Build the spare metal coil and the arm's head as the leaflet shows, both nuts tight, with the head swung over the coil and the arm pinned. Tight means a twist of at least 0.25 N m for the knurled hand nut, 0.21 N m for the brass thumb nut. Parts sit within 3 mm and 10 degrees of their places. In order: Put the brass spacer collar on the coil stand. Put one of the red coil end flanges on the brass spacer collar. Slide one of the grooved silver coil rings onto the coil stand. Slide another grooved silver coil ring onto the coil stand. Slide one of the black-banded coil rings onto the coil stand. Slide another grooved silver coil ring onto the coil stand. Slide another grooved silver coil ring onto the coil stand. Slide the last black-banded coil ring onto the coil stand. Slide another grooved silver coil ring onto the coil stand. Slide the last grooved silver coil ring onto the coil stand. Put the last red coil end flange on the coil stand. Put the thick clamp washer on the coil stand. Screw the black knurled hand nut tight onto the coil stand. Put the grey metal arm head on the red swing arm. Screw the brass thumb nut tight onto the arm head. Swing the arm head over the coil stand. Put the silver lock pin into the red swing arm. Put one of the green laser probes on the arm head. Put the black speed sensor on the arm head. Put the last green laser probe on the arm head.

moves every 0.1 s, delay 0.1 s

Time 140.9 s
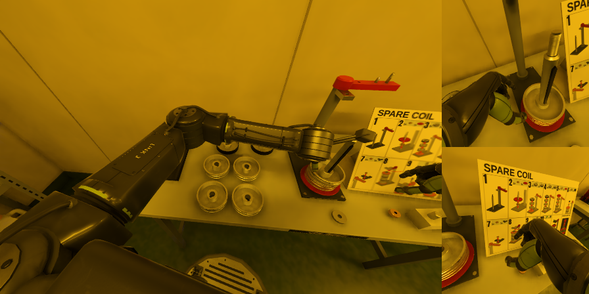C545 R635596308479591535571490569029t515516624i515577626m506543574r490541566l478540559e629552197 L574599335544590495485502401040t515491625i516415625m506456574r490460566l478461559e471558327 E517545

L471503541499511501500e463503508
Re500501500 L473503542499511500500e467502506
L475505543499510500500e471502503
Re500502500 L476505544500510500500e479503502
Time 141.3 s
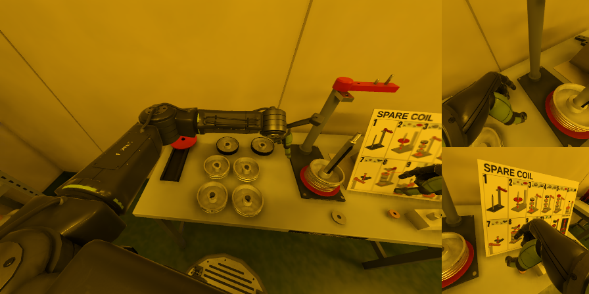C546 R635596308479591535571490569029t515516624i515577626m506543574r490541566l478540559e629552196 L562601353542590487470500405040t515491625i516415625m506456574r490460566l478461559e456559330 E517545

L477505544500510499500e484503501
L478510542499510500500
L483516536500509500500
L487525527500507500500
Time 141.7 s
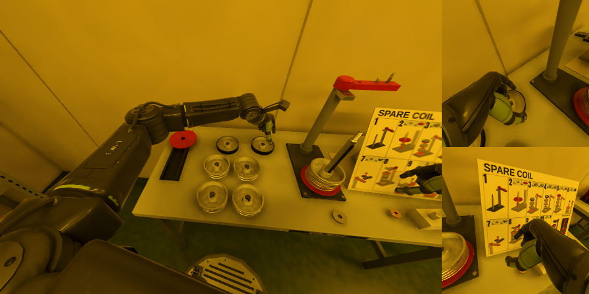C546 R635596308479591535571490569029t515516624i515577626m506543574r490541566l478540559e630552196 L554604370540590481457500410040t515491625i516415625m506456574r490460566l478461559e451560330 E517545

L493524514500504500500
L497519504
L499511499
L499503499501500500500
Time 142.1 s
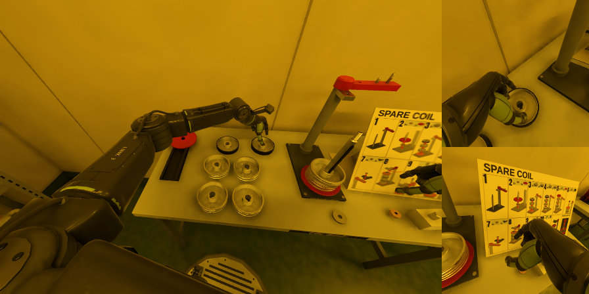C546 R635596307479591535571490569029t515516624i515577626m506543574r490541566l478540559e629552196 L550615377538590478451499413040t515491625i516415625m506456574r490460566l478461559e453567329 E517545

hold
hold
hold
L499508500500499499500t500496500i500505500
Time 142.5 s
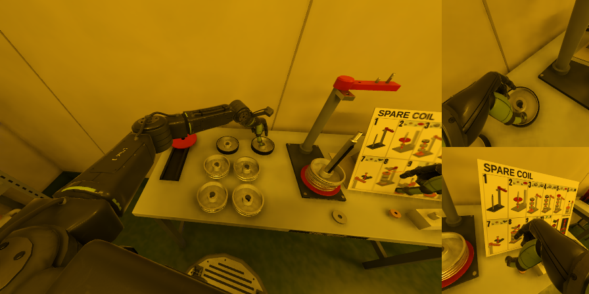C546 R635596307479591535571490569029t515516624i515577626m506543574r490541566l478540559e629552196 L550615377538590479451500413040t515491625i516415625m506456574r490460566l478461559e453567329 E517545

L499516500500498499500
L499519500500498500500
L499516500t500497500i500505500
L499509500500499500500t500497500
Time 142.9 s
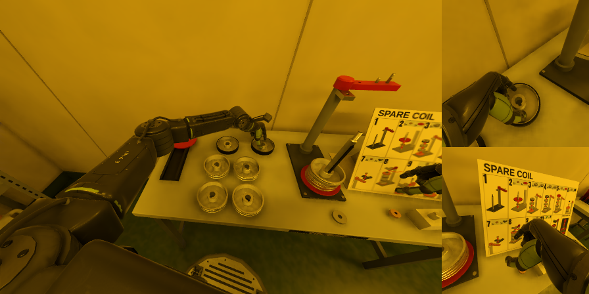C546 R635596308479591535571490569029t515516624i515577626m506543574r490541566l478540559e629552196 L550623378539590479453500412033t515487625i516421626m506456574r490460566l478461559e454571328 E517545

hold
L499499499t500500499
Lt500494499i500507499m500500499r500500499
Lt500496500i500505500m500500501r499500500
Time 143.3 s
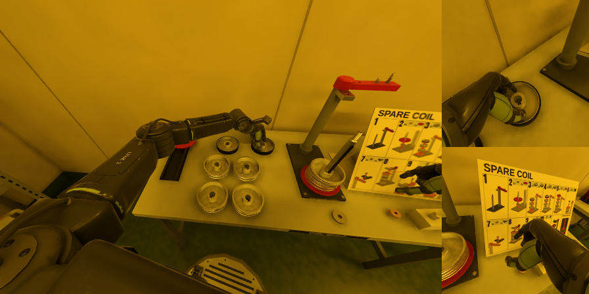C546 R635596308479591535571490569029t515516624i515577626m506543574r490541566l478540559e629552196 L550624378539590480454500411028t515484624i516425625m506456574r490460566l478461559e454572328 E517545

Lt500496500i500505500
Lt500496500i500503500m500500501
Lt500496500i500505500
Lt500496500i499500500
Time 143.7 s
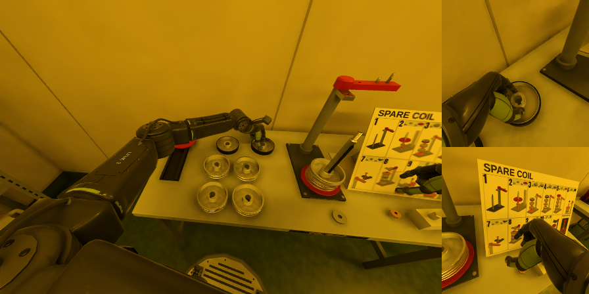C546 R635596307479591535571490569029t515516624i515577626m506543574r490541566l478540559e629552196 L550624378539590480454500411021t515479624i516429625m506457575r490460566l478461559e454572328 E517545

Lt500496500
Li500506499m500500499
Lt501488498i502514497m500500497r500499498l501499498
Lt501481495i503522494r501500497
Lt502479494m500500497l501499497
Lt502478494i503522494m500500497r500500497
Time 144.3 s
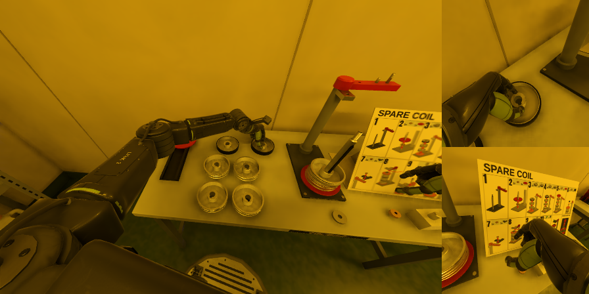C546 R635596307479591535571490569029t515516624i515577626m506543574r490541566l478540559e629552196 L550624378539590480454500411017t515476624i515432625m507456572r490460564l479460558e454572328 E517545

Li503521493m500500497r500500497l500500498
Lm500500497r500500497l500500498
Lm500500497r500500497l500500498
hold
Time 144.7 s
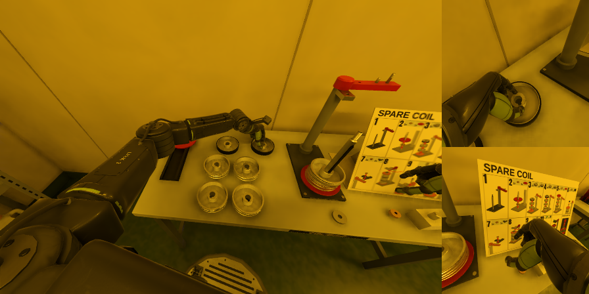C546 R635596307479591535571490569029t515516624i515577626m506543574r490541566l478540559e629552196 L550624378539590480454500411017t515476624i515432625m507456567r490460559l479460554e454572328 E517545

Lm500500497r500499497l500499498
hold
L499497499m500500497l500499498
L499486499m500499498r499499499l500499498e498489502
L500473498
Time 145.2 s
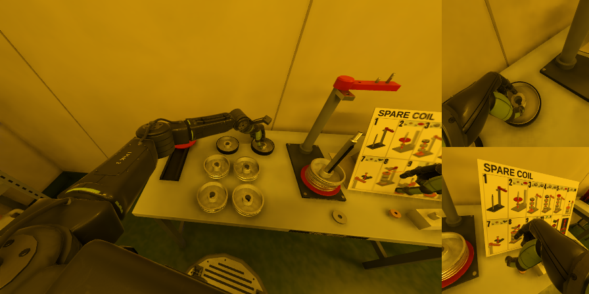C546 R635596307479591535571490569029t515516624i515577626m506543574r490541566l478540559e629552196 L550622377539590479454500411017t515476624i515432625m507456564r490459557l478459552e453570328 E517545

L503462492501498500500
L507456483500495500500m500499499r500499499
L511455476500494500500
L513457471500493500500
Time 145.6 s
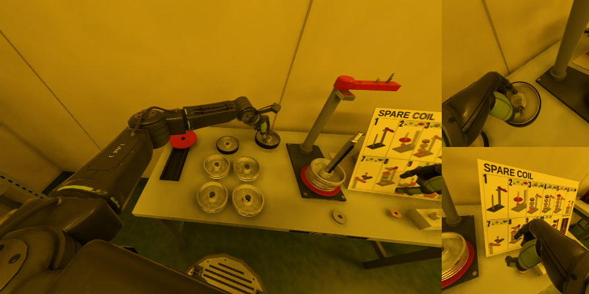C546 R635596307479591535571490569029t515516624i515577626m506543574r490541566l478540559e629552196 L554604371540590482459500409018t515476624i515432625m507455563r490458556l478458551e452561330 E517545

L514459469500493500500
L514460468500493500500
L514461467500493500500e516475499
L515460467500493500500e518471497
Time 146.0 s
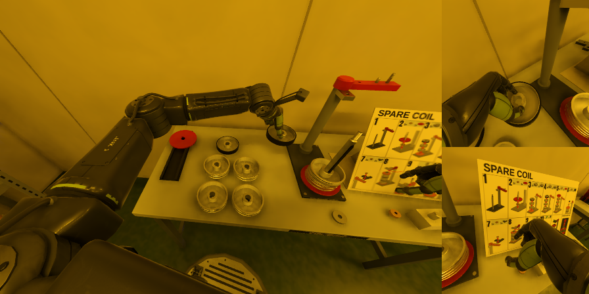C546 R635596307479591535571490569029t515516624i515577626m506543574r490541566l478540559e629552196 L560587357542590487470500405018t515476624i515432625m507455563r490458556l478458551e456551330 E517545

L515460467500493500500
L515461466500493500500
L515461466500494500500
L514462467500494500500
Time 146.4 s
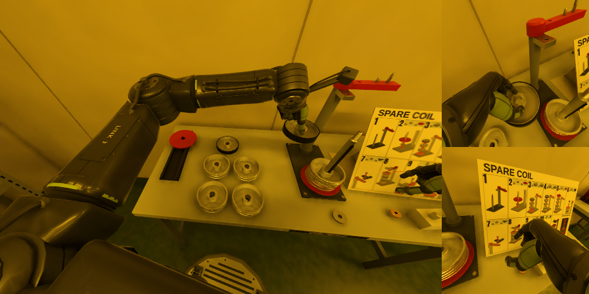C546 R635596308479591535571490569029t515516624i515577626m506543574r490541566l478540559e629552196 L567570343543590492480501402018t515476624i515432625m507455563r490458556l478458551e465539328 E517545

L514462467500493500500
L513465469500494500500e527473485
L510473476500495500500
L506482485500497500500
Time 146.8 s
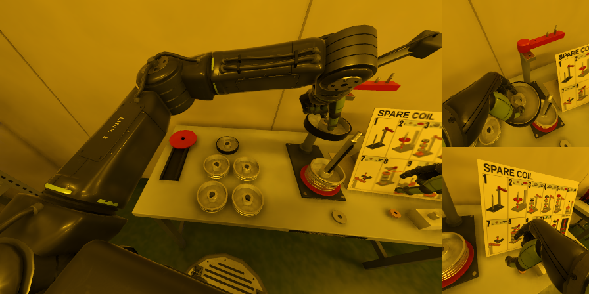C545 R635596308479591535571490569029t515516624i515577626m506543574r490541566l478540559e629552197 L573557331544590496489501401018t515476624i515432625m507455563r490458556l478458551e475529322 E517545

L502491493
hold
hold
hold
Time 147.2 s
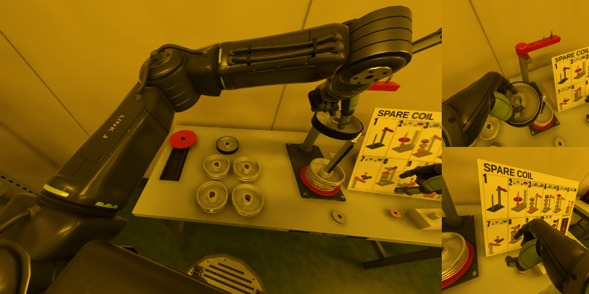C546 R635596308479591535571490569029t515516624i515577626m506543574r490541566l478540559e629552197 L574555329544590496490500400018t515476624i515432625m507455563r490458556l478458551e477528321 E517545

hold
L511498498e511490491
L525498497e522481482
L535498496500500500500e532485477
L537499497500499501500e537496476
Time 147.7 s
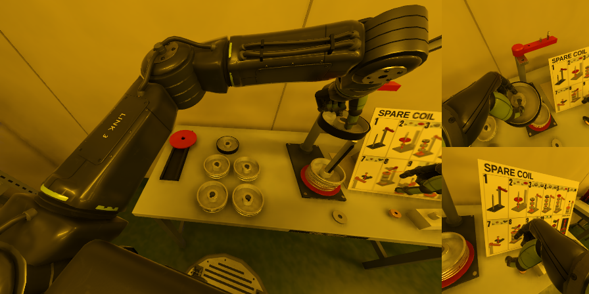C546 R635596308479591535571490569029t515516624i515577626m506543574r490541566l478540559e629552197 L582554328543590496490500400018t515476624i515432625m507455563r490458556l478458551e485523315 E517545

L529505497e532505481
L518511498e521508489
L507518500500500499500e509510498
L501520500
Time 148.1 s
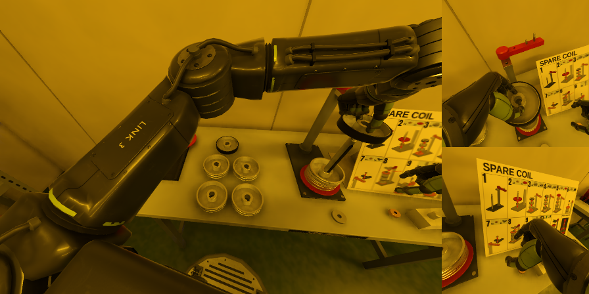C545 R634596308479591535571490569029t515516624i515577626m506543574r490541566l478540559e629552197 L594559328542591496491500400018t515476624i515432625m507455563r490458556l478458551e494525310 E517545

L498518499
L498513499
L499511499
L499511499
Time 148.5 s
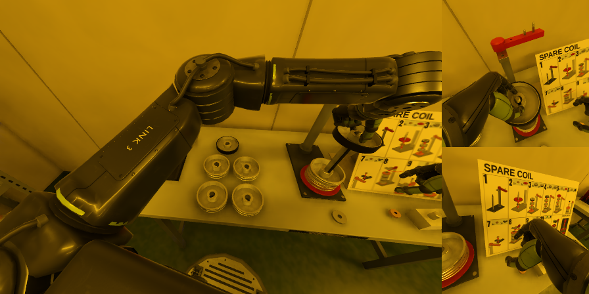C545 R634596308479591535571490569029t515516624i515577626m506543574r490541566l478540559e629552197 L594567327543590496491500400018t515476624i515432625m507455563r490458556l478458551e494529312 E517545

L498514500
L499519500
L499530500
L499540500e504529506
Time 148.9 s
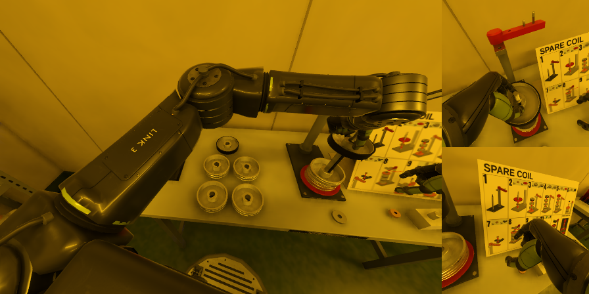C545 R635596308479591535571490569029t515516624i515577626m506543574r490541566l478540559e629552197 L594575328543590496491500400018t515476624i515432625m507455563r490458556l478458551e494534314 E517545

L499545500e502539507
L499544500e504538504
L499536500e504532501
L499526499e503527500
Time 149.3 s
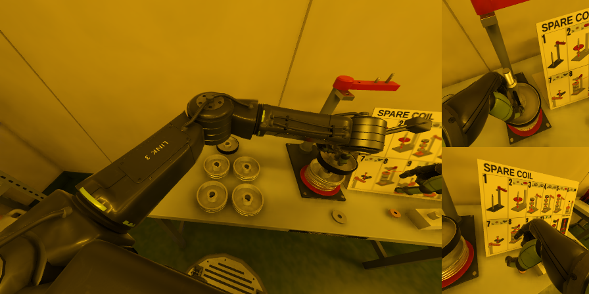C545 R635596308479591535571490569029t515516624i515577626m506543574r490541566l478540559e629553197 L594595328543590495491499400018t515477624i515433625m507455563r490458556l478458551e494550316 E517545

L499517499e501520499
L499509500e501509499
L499504500
hold
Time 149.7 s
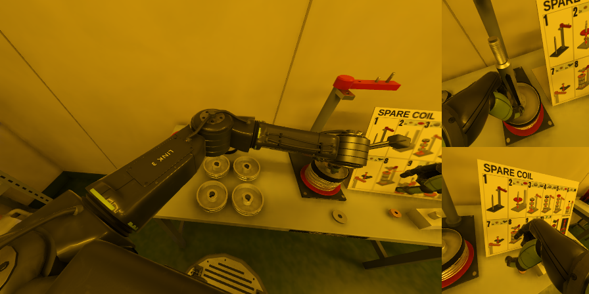C545 R635595308479591535571490569029t515516624i515577626m506543574r490541566l478540559e629552197 L594601328543590495491499400018t515477624i515433625m507455563r490458556l478458551e494555316 E517545

hold
hold
L499498500
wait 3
L499499500t502486497i502512497
L499500500t500498500i500502500
Lt500502500i500498500
Lt500504500i500496500
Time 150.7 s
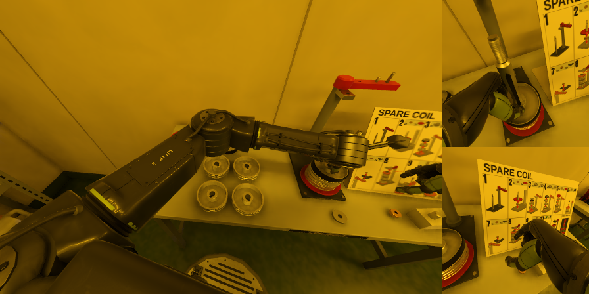C545 R635595308479591535571490569029t515516624i515577626m506543574r490541566l478540559e629552197 L594601328543590495491499400020t515478625i515432625m507455563r490458556l478458551e494555316 E517545

L500500499t500507500i500492500m500501502r500501501l500501501
Lt500514499i500485500m500501505r500503503
Lt500511500m500501506r500501506l501502505
Lt500506500m500500506r500501505l501501504
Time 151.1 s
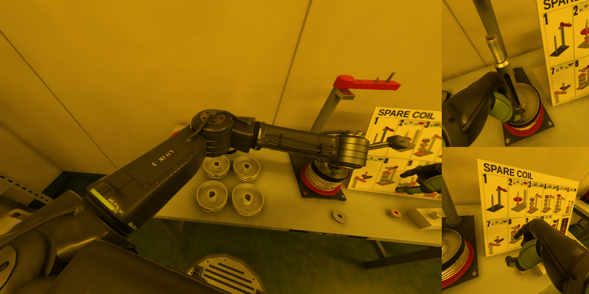C545 R635595308479591535571490569029t515516624i515577626m506543574r490541566l478540559e629552197 L594602328543590495491499400031t515485625i515423625m507456565r490459557l478459551e495555316 E517545

Li500498500m500500506
Lt500499500m500501505r500500502l501501503
Lr500500502
Lr500500502l500501503
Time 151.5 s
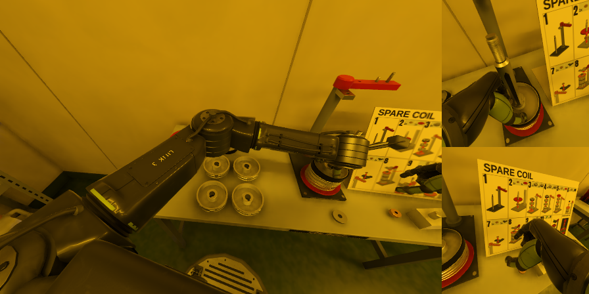C545 R635595308479591535571490569029t515516624i515577626m506543574r490541566l478540559e629552197 L594602328543590496491500400040t515491624i515416625m507456573r490460563l479461557e495555316 E517545

L497495500m500500501r500500502
L494486500r500500502
L487479500l500499501
L472479502
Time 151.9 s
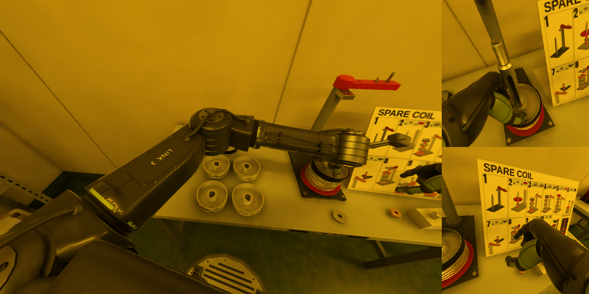C545 R635595308479591535571490569029t515516624i515577626m506543574r490541566l478540559e629552197 L592598328543590496491500400039t515491624i515416625m507457574r490460565l478462559e492553318 E517545

L459483505500502500500e464488520
L453490508500506500500
L452497510500509500500
L452502512500510500500
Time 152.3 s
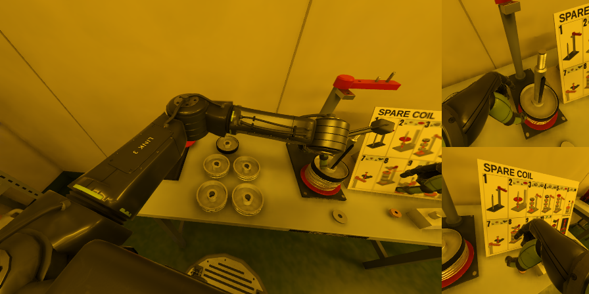C545 R635595308479591535571490569029t515516624i515577626m506543574r490541566l478540559e629552197 L575592330543590494485500401039t515491624i515416625m507457574r490460566l478461559e472550327 E517545

L452506512500511500500e445503512
L452508512499512500500
L452508512499512500500
L452509512500511500500
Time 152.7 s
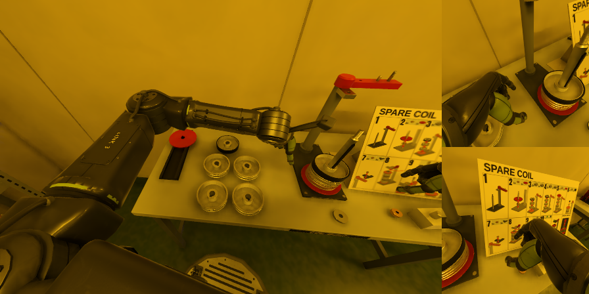C546 R635594308479591535571490569029t515516624i515577626m506543574r490541566l478540559e629552196 L554594336542590487469500405039t515491624i515416625m507457574r490460566l478461559e447552331 E517545

L453511512500511500500e447505494
Re500496500 L454513511499512500500e449503490
L458517511499511500500e454507488
Re500502500 L467526508500509500500e468512489
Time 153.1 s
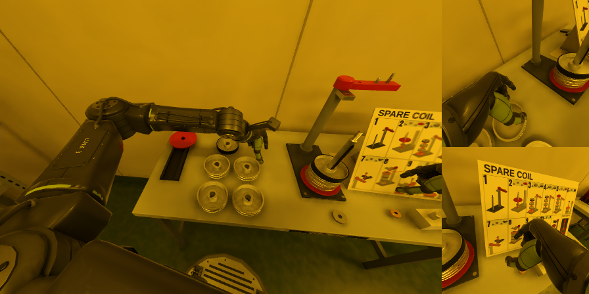C546 R635596308479591535571490569029t515516624i515577626m506543574r490541566l478540559e630552196 L534601341539590480453500412039t515491624i515416625m507457574r490460566l478461559e425556327 E517545

L479528505500506500500e482511493
L490525502
L497515501500501500500
L498508500
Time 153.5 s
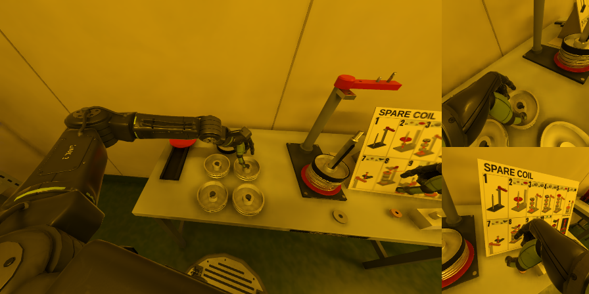C546 R635595308479591535571490569029t515516624i515577626m506543574r490541566l478540559e630552196 L527612342537590476446500416039t515491624i515416625m507457574r490460566l478461559e420560325 E517545

hold
hold
hold
hold
L499508499t500496500i500505500
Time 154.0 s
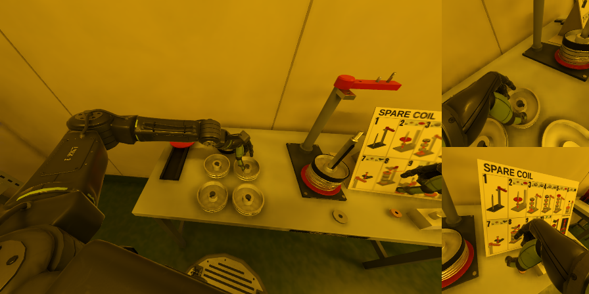C546 R635595308479591535571490569029t515516624i515577626m506543574r490541566l478540559e630552196 L527613343537590476446500416039t515491624i515416625m507457574r490460566l478461559e420561325 E517545

L499517499
L499520499t500496500i500505500
L499517499t500496500i500504500
L499510499
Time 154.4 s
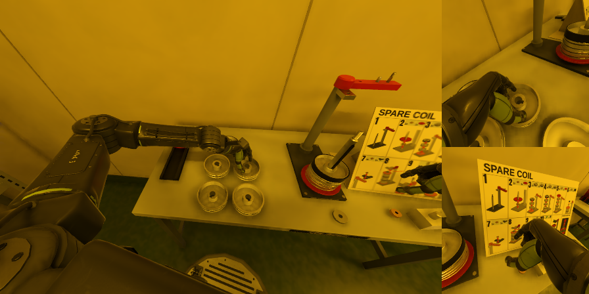C546 R635595308479591535571490569029t515516624i515577626m506543574r490541566l478540559e630552196 L527621342537590476446500416032t515486624i515422625m507457574r490460566l478461559e420565324 E517545

L499502499500499500500t500496500
Lt500496500i500505500
Lt500498500i500501500
Lt501495499i501507499m500500499r500500499l501500499
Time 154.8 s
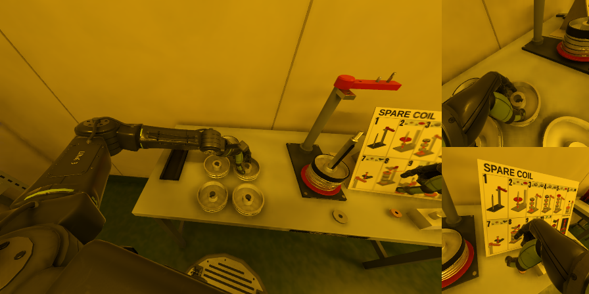C545 R635595308479591535571490569029t515516624i515577626m506543574r490541566l478540559e630552197 L527622342537590476447500415026t515482624i515426625m507457574r490460566l478461559e420566324 E517545

Lt500496500i500505500m499500500r500500501l501500500
Lt500496500
Lt500497500i500498500m500500501r500500501l500500501
Lt500496500
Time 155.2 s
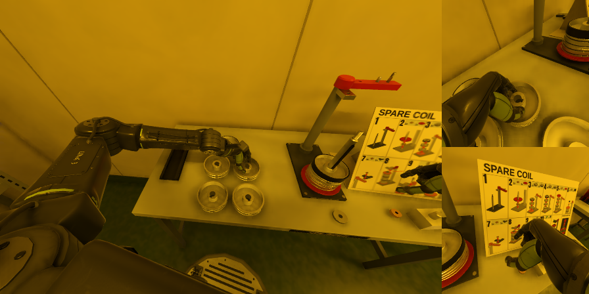C546 R635595308479591535571490569029t515516624i515577626m506543574r490541566l478540559e630552196 L527622342537590476447500415020t515478624i515428625m506457574r490460567l479461560e420566324 E517545

Lt500496500i500498500
hold
Lt500494499i500507499m500500499r500500499l500500499
Lt501487497i502515497m500500497r500500497l500500497
Lt501481494i502521494
Lt501481494i502519495m500500497r500500497l501500497
Lt501479494i502520495m500500497r500500497l501499498
Lm500500497r500500497l501499498
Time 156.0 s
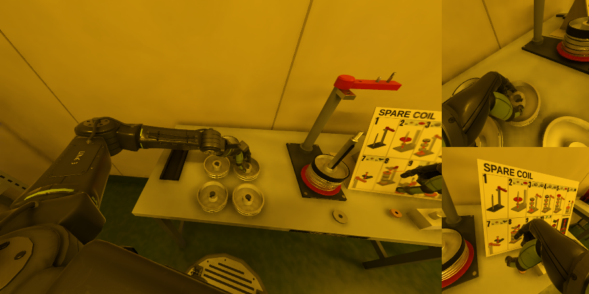C546 R635595308479591535571490569029t515516624i515577626m506543574r490541566l478540559e630552196 L527622342537590476447500415016t515474624i515430625m507457571r490460563l479461556e420566324 E517545

Lm500500497r500500497l500500498
Lm500500497r500500497l500500498
hold
Lm500500497r500499497l500499498
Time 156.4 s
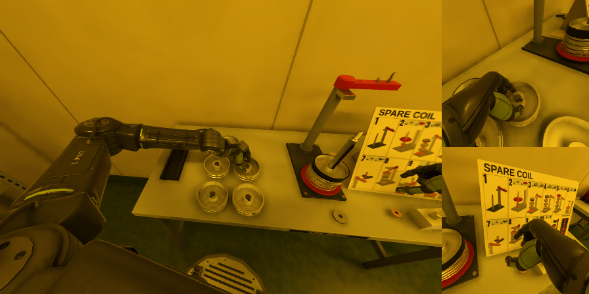C546 R635595308479591535571490569029t515516624i515577626m506543574r490541566l478540559e630552196 L527622342537590477447500415016t515474624i515430625m507457567r490460560l479460554e420566324 E517545

L499497500
L499487500
L501474500t502480494m500499498r500499499l500499498
L509462499501502499500e507478505
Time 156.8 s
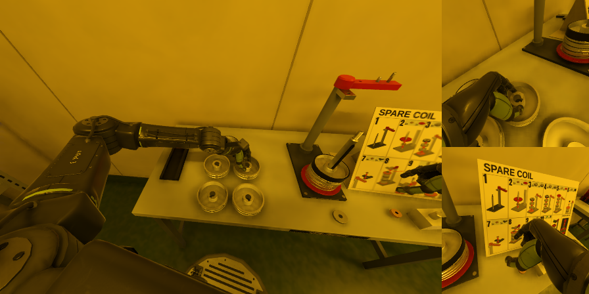C546 R635595308479591535571490569029t515516624i515577626m506543574r490541566l478540559e630552196 L527617342537590476447500415016t515474624i514429625m507456564r490459557l479459552e420563324 E517545

L518455499500504500500
L526455499500506500500m500499499r499499499
L531457500500506500500
L534459500500506500500
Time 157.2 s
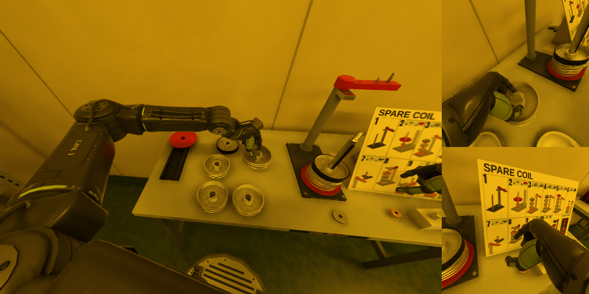C546 R635595308479591535571490569029t515516624i515577626m506543574r490541566l478540559e630552196 L536601342535590474441500419016t515474624i514429625m507455563r490458556l478458551e426555327 E517545

L535459499500506499500e535478506
L535460499500506499500
L534460499500506500500
L534460499500505500500
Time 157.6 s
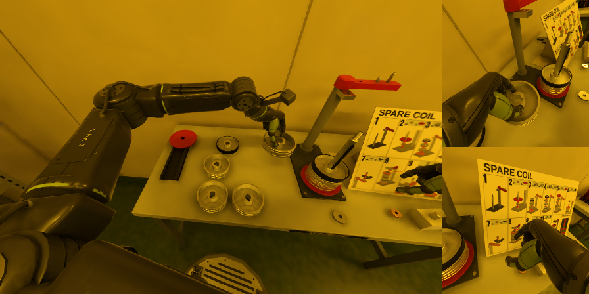C546 R635595308479591535571490569029t515516624i515577626m506543574r490541566l478540559e629552196 L554581342532590471433500426017t515474624i514429625m507455563r490458556l478458551e445545330 E517545

L535461500500505499500
L536461500500506499500
L535461499501506499500
L534462499501505499500
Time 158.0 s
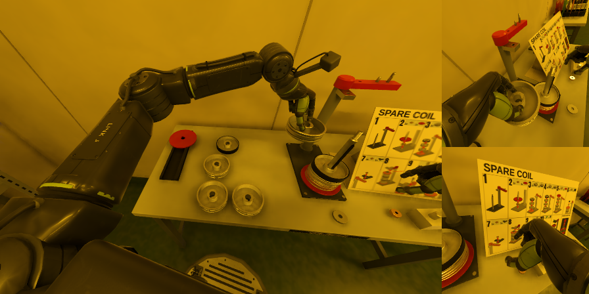C546 R635595308479591535571490569029t515516624i515577626m506543574r490541566l478540559e629552196 L570565342530590468427500432016t515474624i514429625m507455563r490458556l478458551e463538328 E517545

L532465499500505499500
L524473499500504500500e536485484
L515482499500502500500e524486487
L506489500e512492493
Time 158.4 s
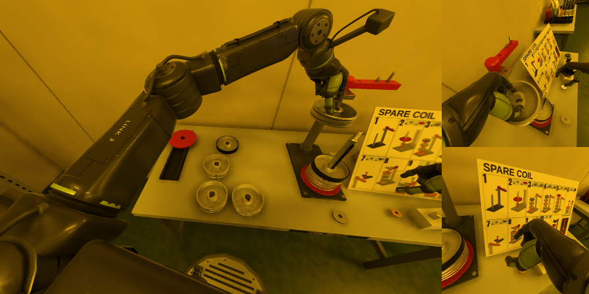C546 R635595308479591535571490569029t515516624i515577626m506543574r490541566l478540559e629552196 L581553342528590466423500436017t515474624i514429625m507455563r490458556l478458551e478532322 E517545

Le504497497
L498499500
hold
hold
